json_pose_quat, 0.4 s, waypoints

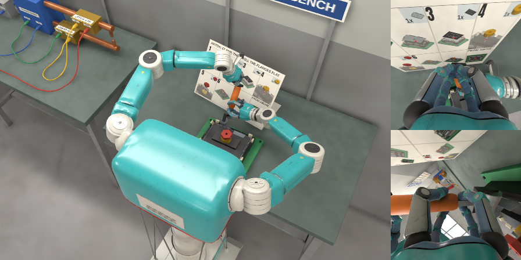R 520 41 134, 15 92 -35, -98 11 -14, 29, tips 0 -28 123, 14 0 122, 0 14 122, -25 0 121. L 595 50 243, 43 -17 -89, 45 -81 37, 0, tips 0 6 124, 4 0 123, 0 -6 125, -4 0 122. Base. Camera -478 -401 1522, 48 31 -82, 50 -87 -4
{"right": {"position": [0.520, 0.041, 0.134], "rotation": [0.462, -0.577, 0.584, 0.336], "gripper": 0.029, "thumb": [0.000, -0.028, 0.123], "index": [0.014, 0.000, 0.122], "middle": [0.000, 0.014, 0.122], "ring": [-0.025, 0.000, 0.121]}, "left": {"position": [0.595, 0.050, 0.243], "rotation": [0.146, 0.933, 0.270, 0.186], "gripper": 0.000, "thumb": [0.000, 0.006, 0.124], "index": [0.004, 0.000, 0.123], "middle": [0.000, -0.006, 0.125], "ring": [-0.004, 0.000, 0.122]}, "base": [0.000, 0.000, 0.000]}

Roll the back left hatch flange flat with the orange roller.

{"right": {"position": [0.509, 0.040, 0.123], "rotation": [0.453, -0.584, 0.583, 0.337], "gripper": 0.014, "thumb": [0.000, -0.004, 0.111], "index": [-0.017, 0.000, 0.099], "middle": [0.000, -0.016, 0.100], "ring": [0.003, 0.000, 0.106]}, "left": {"position": [0.580, 0.049, 0.224], "rotation": [0.139, 0.936, 0.269, 0.179], "thumb": [0.000, -0.019, 0.106], "index": [-0.027, 0.000, 0.096], "middle": [0.000, 0.028, 0.096], "ring": [0.023, 0.000, 0.099]}}
